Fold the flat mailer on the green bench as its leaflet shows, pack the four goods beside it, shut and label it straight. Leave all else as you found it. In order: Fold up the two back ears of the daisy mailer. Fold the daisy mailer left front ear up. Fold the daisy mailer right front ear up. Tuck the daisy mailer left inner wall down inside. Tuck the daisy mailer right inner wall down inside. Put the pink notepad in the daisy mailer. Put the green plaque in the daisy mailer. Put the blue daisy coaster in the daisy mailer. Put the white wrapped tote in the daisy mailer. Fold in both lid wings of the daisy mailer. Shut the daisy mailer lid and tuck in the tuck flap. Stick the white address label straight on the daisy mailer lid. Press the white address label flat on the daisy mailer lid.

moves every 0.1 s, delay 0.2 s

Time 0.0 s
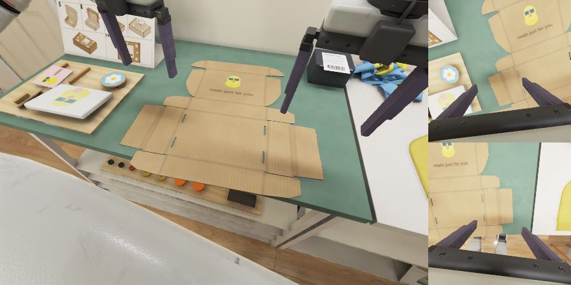C553 R549560310500600500591500459128e601508258 L458564359500600500591500460128e404529318 E524553

hold
R500497500 L500497500
R500490500e500491500 L500490500e500491500
R500482500e500482500 L500482500e500482500
R500477500e500477500 L500477500e500477500
R500476500e500477500 L500476500e501477500
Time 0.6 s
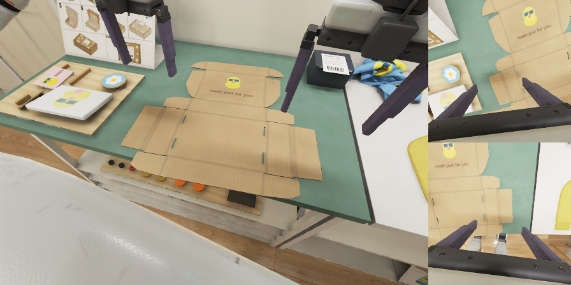C553 R549559310500600500591500459128e601508258 L458563359500600500591500460128e404528318 E524553

R500478500e500478500 L500478500e500478500
R500484500e501481500 L500483500e499480499
R500492500e501489500 L500492500
hold
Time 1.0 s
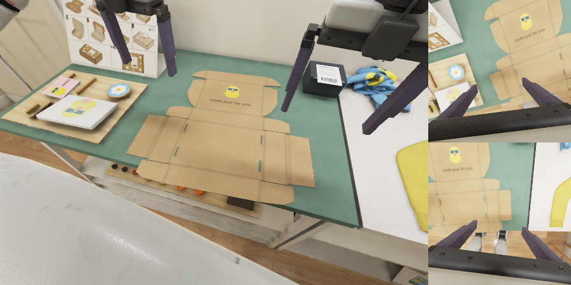C553 R549559310500600500591500460128e601508258 L458564359500600500591500460128e404528319 E524553

hold
hold
hold
hold
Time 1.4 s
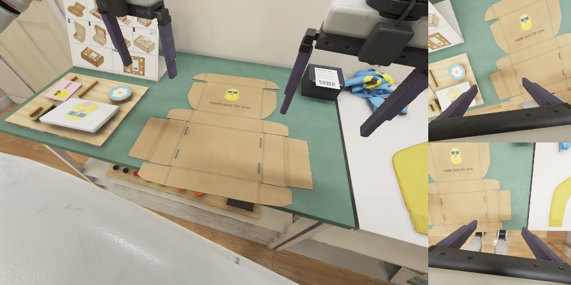C553 R549560310500600500591500459128e601508258 L458564359500600500591500460128e403529318 E524553

hold
L501500501501502500500
L503500503502504499500
L504501504503506499500
L505501506504507499500
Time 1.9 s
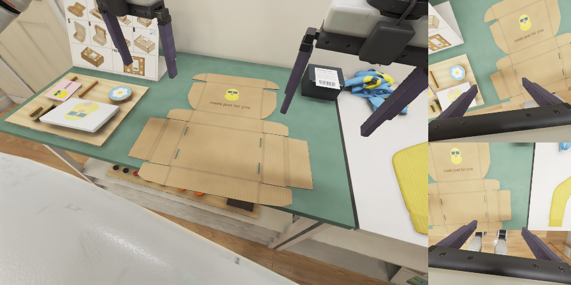C553 R549560310500600500591500459128e601508258 L459564360500600501590500457128e403529318 E524553

L507501508505509499500e499496499
L509501509506512498500e497496498
L511500510507515498500e497497498
L513501511508517498500e500498500
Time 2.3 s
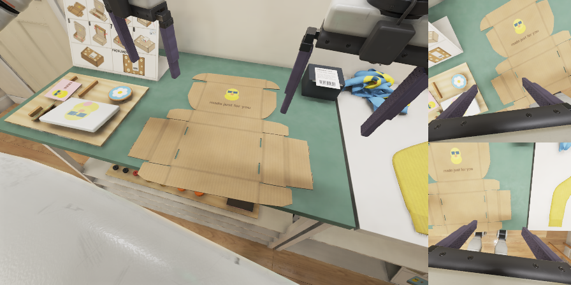C553 R549560310500600500591500460128e601508258 L462565363503600508583502445128e403528318 E524553

L514500513509518499500e499497499
L515499514511520499500e497498498
L517498514512523500500e497497498
L519498514513525500500e497497498
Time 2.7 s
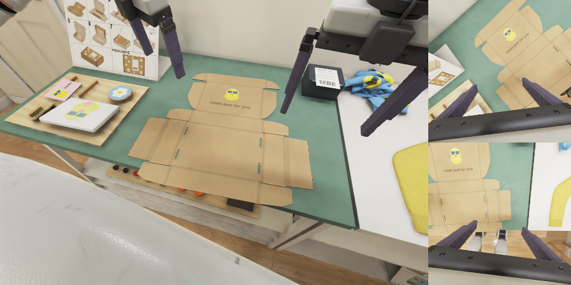C553 R549560310500600500591500459128e601508258 L468565368509598520565510425128e402526318 E524553

L521497514515527501500e496496497
L522496514516528502500e496496497
L523494513517530503500e496497497
L525493512519531504500e494497496
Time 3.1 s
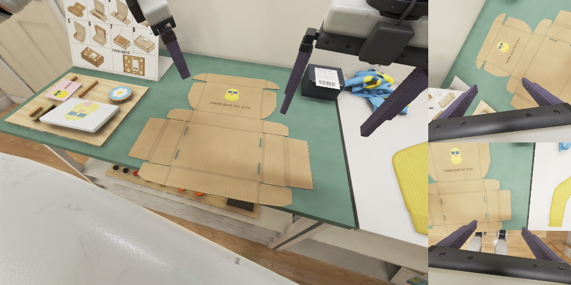C553 R549560310500600500591500459128e601508258 L477564374518592535530529409128e402525317 E524553

L527492509520533505500e495495496
L529490506521534506500e495495496
L530490504523535507500e495496496
L531489501525535508500e495496496
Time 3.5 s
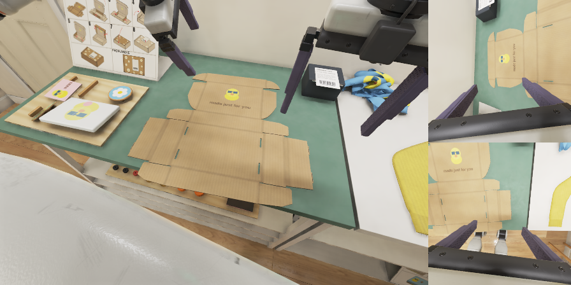C553 R549560310500600500591500460128e601508258 L488560378532581549483556419128e400523316 E524553

L531487497526535509500e495496496
L532487492527536510500e495496496
L533486487529536510500e495497496
L532486484532536510500e494497495
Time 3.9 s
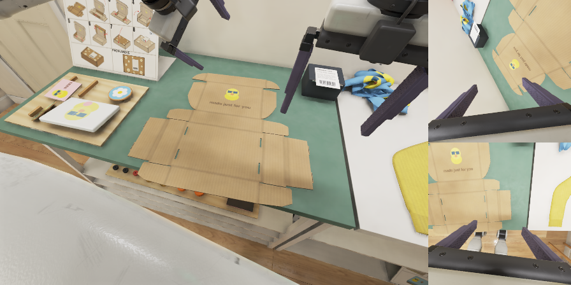C553 R549560310500600500591500460128e601508258 L502555377550566555441573466128e398521314 E524553

L527486489536533508500e490501493
L514488503534522502500e487509492
L499493514526511497500e485515491
L494496513520507494500e487515491
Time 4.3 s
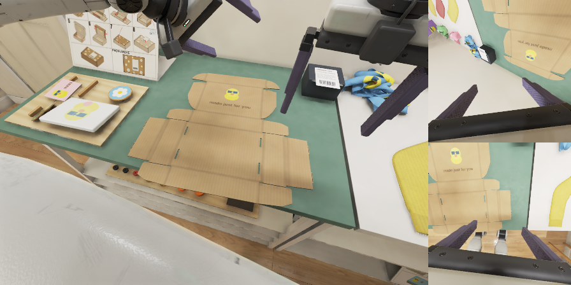C553 R549560310500600500591500460128e601508258 L513549374569544557432565533128e395522312 E524553

L503490501517510491500e489511492
L515482483512516488500e492507494
L521479469508521487500e495503496
L519481460505523487500
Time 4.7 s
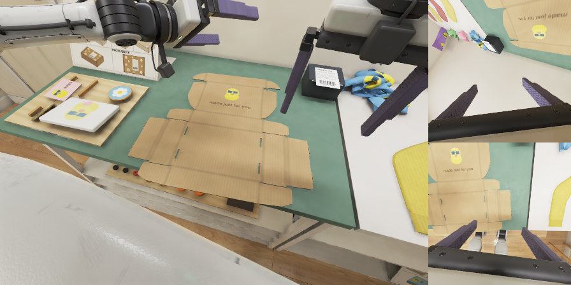C553 R549560310500600500591500459128e601508258 L515545374583520552448562559128e390526308 E524553

L516484452505525490500
L514484445513528496500e500498500
L515482436529531501500e506492504
L514487429544534505500e509484506
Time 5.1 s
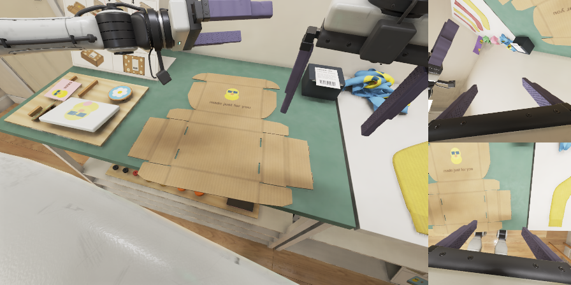C553 R549560310500600500591500460128e601508258 L522537354598503519483557580128e389527307 E524553

L508495429553535507500e512480507
L499509436554534508500e512479506
L489521447551534509500e510479504
L480529460547533511500e511478503
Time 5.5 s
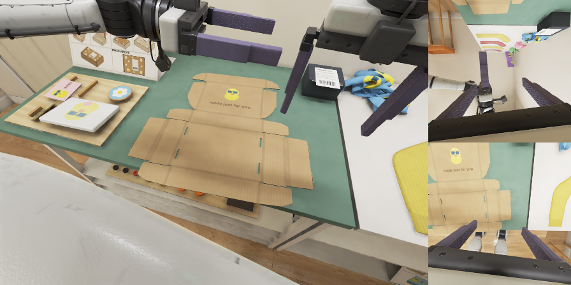C553 R549560310500600500591500459128e601508258 L525536324595517475527490596128e393519310 E524553

L472533474544532512500e510478501
L466534487540531513500e510478500
L463532498537528515500e509479499
L461528508533526516500e508479498
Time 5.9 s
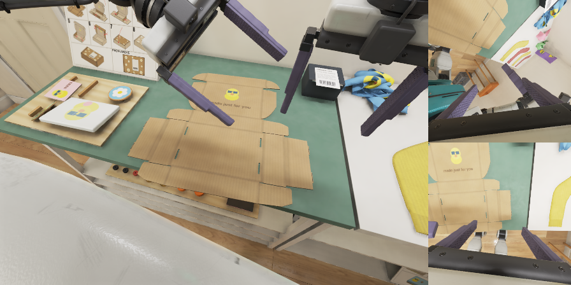C553 R549560310500600500591500459128e601508258 L513549312571555457570448550128e396511310 E524553

L459522515529524516500e508480497
L459516520526522516500e507481496
L460510523523519516500e506483496
L463504524520516516500e506484496
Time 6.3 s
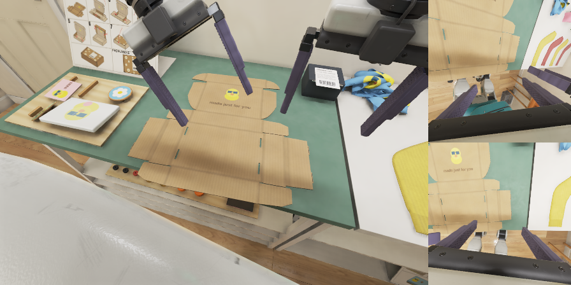C553 R549560310500600500591500460128e601508258 L495560318541586469590456498128e399503308 E524553

L466499523518514515500e506485495
L469496522515512514500
L473495519512509513500
L478494516510507511500
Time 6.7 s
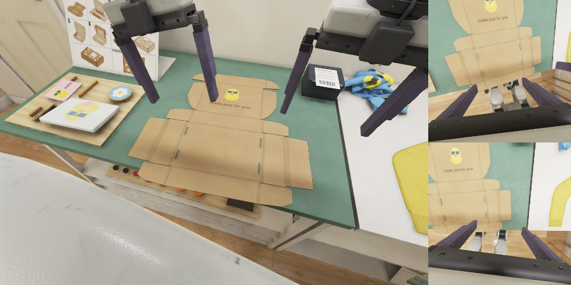C553 R549560310500600500591500459128e601508258 L480560328515598488593481470128e400498306 E524553

L483494513508506508500
L487495509505504506500
L492497505503502504500
L497498503e502495498
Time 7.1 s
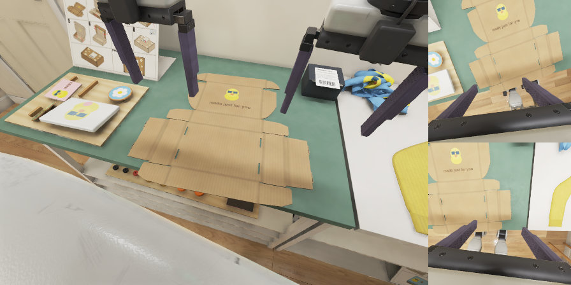C553 R549560310500600500591500460128e601508258 L472558333502600499592498460128e401495306 E524553

hold
L500500500
hold
hold
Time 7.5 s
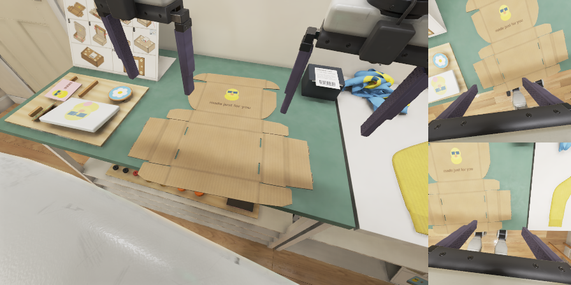C553 R549560310500600500591500460128e601508258 L471557334500600500591500460128e402494305 E524553

B500500501
B500500506
B500500512
B500500518
B500500524
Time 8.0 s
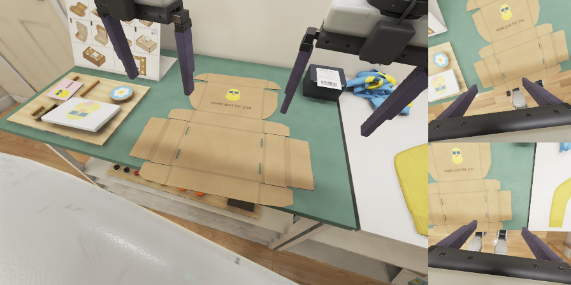C553 R549560310500600500591500460128e601508258 L471558334500600500592500460128e401494305 E524553

B500500531
R499500500 L499500500 B500500536
B500500542
B500500547
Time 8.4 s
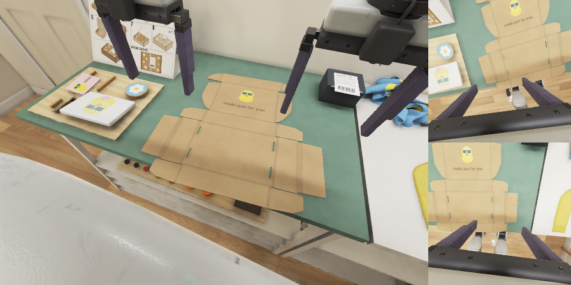C553 R549560310500600500591500460128e601508258 L471558334501600500592499460128e401494305 E524553

B500500552
B500500557
L499500500500500501500 B500500562
R499500501 B500500566
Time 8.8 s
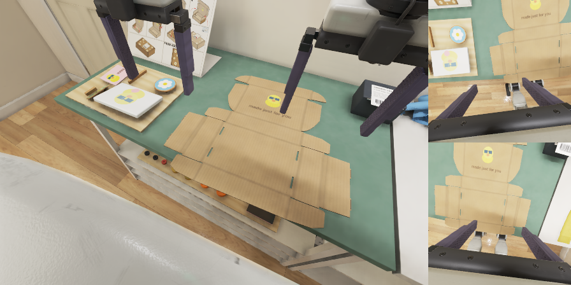C553 R549560310500600500591500460128e601508258 L471558334501600500592499460128e401494305 E524553

B500500570
B500500573
B500500576
L500500499 B500500579
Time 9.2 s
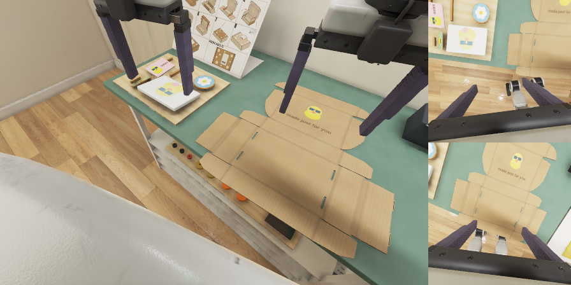C553 R549560310500600500591500460128e601508258 L470558334500600500592500460128e401494305 E524553

B500500581
B500500583
B500500584
B500500585
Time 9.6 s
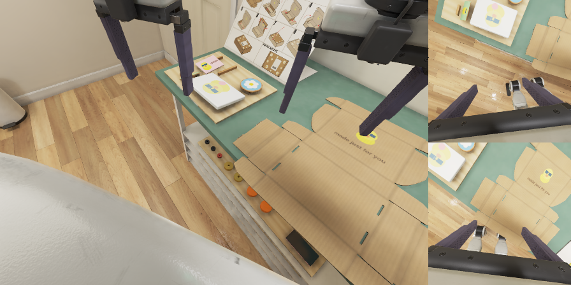C553 R549560310500600500591500460128e601508258 L470558334500600500592500460128e401494305 E524553

B500500585
B500500585
B500500584
B500500583
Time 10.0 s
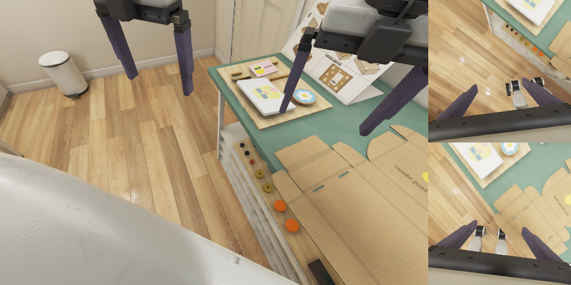C553 R549560310500600500591500460128e601508258 L470558334500600500592500460128e401494305 E524553

B500500582
B500500580
B500500577
B500500574
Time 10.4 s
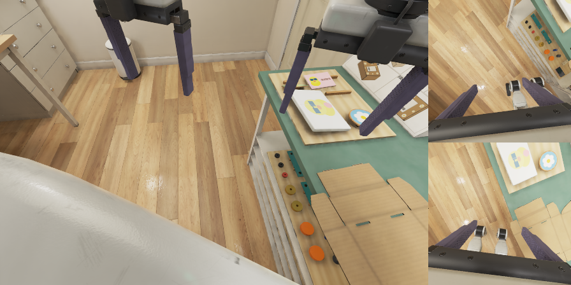C553 R549560310500600500591500460128e601508258 L471558334500600500592500460128e401494305 E524553

B500500571
B500500568
B500500564
B500500559
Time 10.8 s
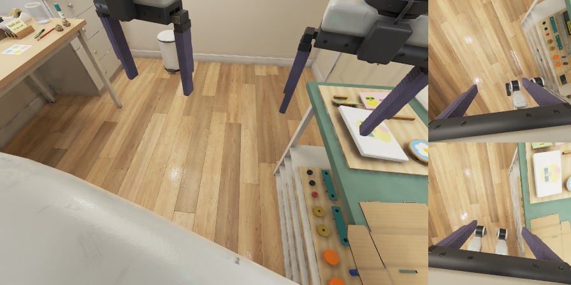C553 R549560310500600500591500460128e601508258 L471558334500600500592500460128e401494305 E524553

B500500554
B500500549
L501500500 B500500544
R501500499 B500500538
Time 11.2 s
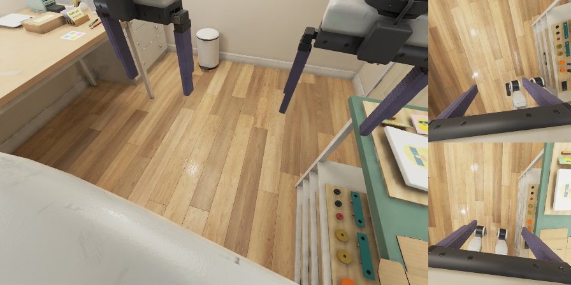C553 R549560310500600500591500460128e601508258 L471558334500600500592500460128e401494305 E524553

B500500533
B500500527
B500500521
B500500514
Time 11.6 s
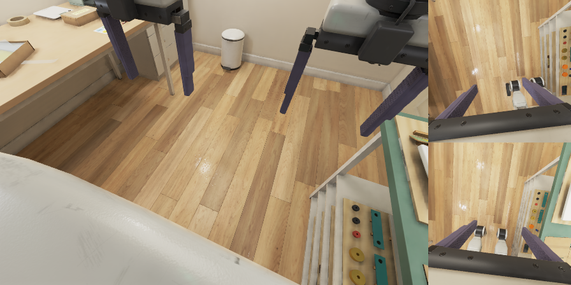C553 R549560310500600500591500460128e601508258 L471558334500600500592500460128e402494305 E524553

R501500500 L501500500 B500500508
B502500503
B512500501
B526500500
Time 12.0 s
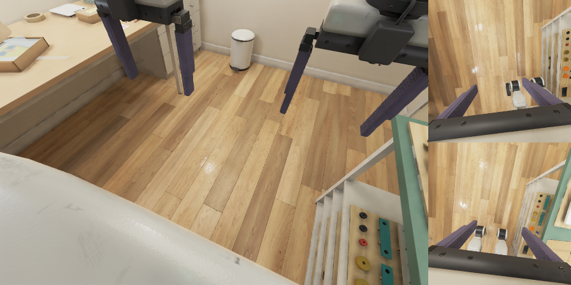C553 R549560310500600500591500460128e601508258 L471558334500600500592500460128e402494305 E524553

B540500500
B551500500
B557500501
B557500501
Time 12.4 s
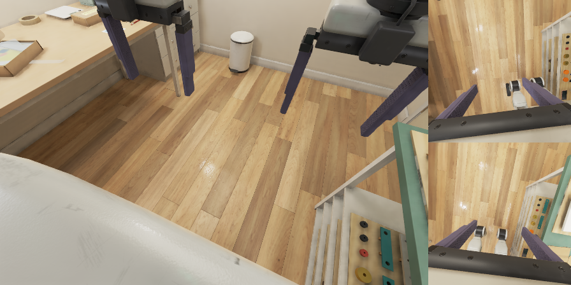C553 R549560310500600500591500460128e601508258 L471558334500600500592500460128e402494305 E524553

R500500500 B553500501
B545500501
B534500501
B519500500
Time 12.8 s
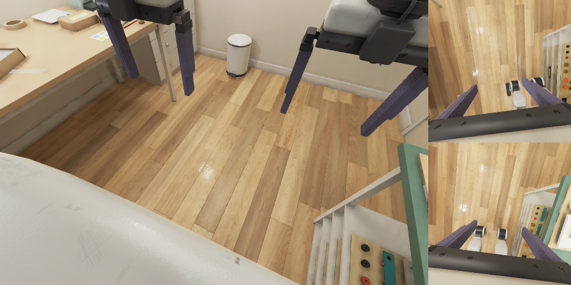C553 R549560310500600500591500459128e601508257 L471558334500600500592500460128e402494305 E524553

B505500498
B498500494
B498500488
B500500480
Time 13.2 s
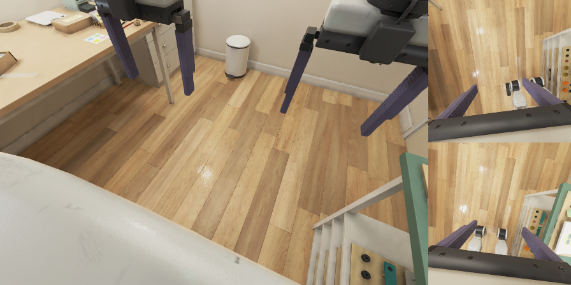C553 R549560310500600500591500460128e601508258 L471558334500600500592500460128e402494305 E524553

B501500473
L501500500 B501500467
R501500499 B501500460
B500500454
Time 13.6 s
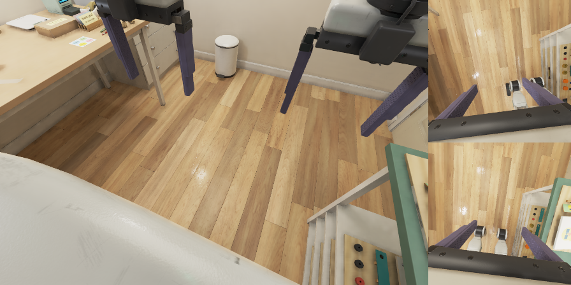C553 R549560310500600500591500460128e601508258 L471558334500600500592500460128e402494305 E524553

L501500501 B500500448
B500500443
B500500437
B500500433
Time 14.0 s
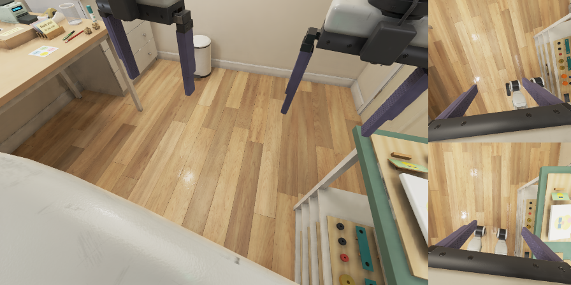C553 R549560310500600500591500460128e602508258 L471558334500600500592500460128e402494305 E524553

B500500429
B500500425
B500500422
B500500420
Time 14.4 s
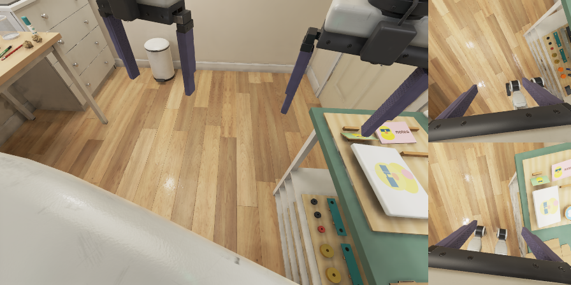C553 R549560310500600500591500460128e602508257 L471558334500600500592500460128e402494305 E524553

L501500500 B500500418
B500500417
B500500416
B500500416
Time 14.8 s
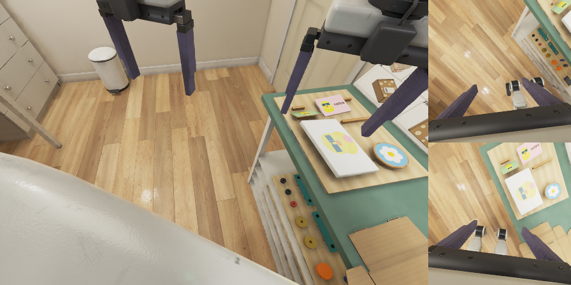C553 R549560310500600500591500459128e602508257 L472558334500600500592500460128e403494305 E524553

B500500416
B500500418
B500500420
B500500422
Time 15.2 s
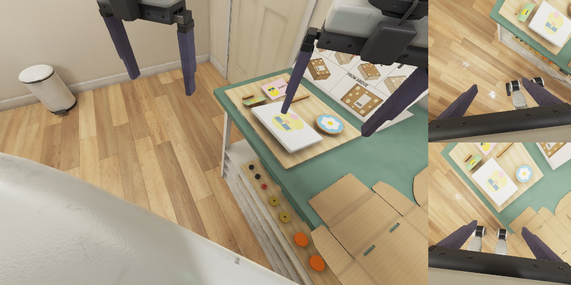C553 R549560310500600500591500460128e601508257 L472558334499600500592500460128e403494305 E524553

B500500424
B500500428
B500500432
B500500437
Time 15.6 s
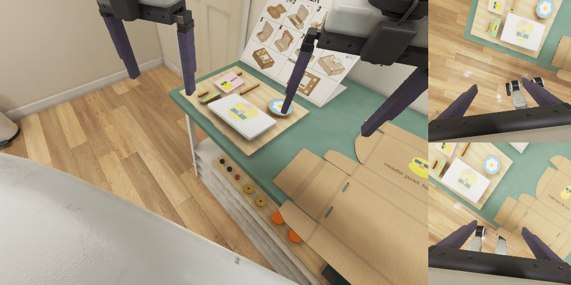C553 R549560310500600500591500460128e601508257 L471558334499600500592500460128e403494305 E524553

B500500442
L499500499 B500500447
B500500452
B500500459
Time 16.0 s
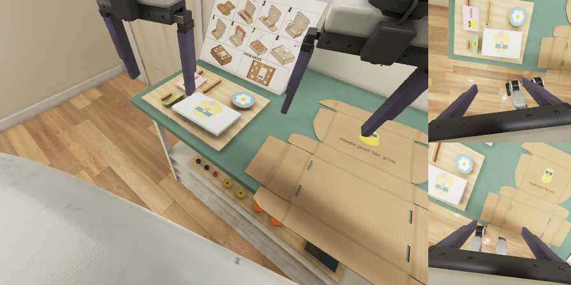C553 R549560310500600500591500460128e601508257 L471558334499600500592500460128e402494305 E524553

B500500465
B500500472
L499500500 B500500479
B500500486
